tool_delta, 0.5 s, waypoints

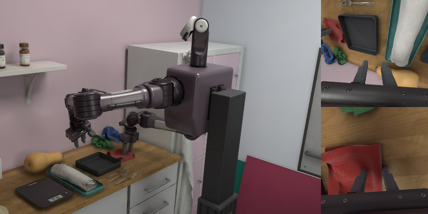R -147 813 1864, -13 99 3, 66 7 75, 36. L -345 642 1555, -5 85 52, -65 37 -66, 29. Base. Camera 1708, 2 27 96, 100 -6 0

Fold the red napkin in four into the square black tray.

R500495502501501500489 L500500500 B500500500
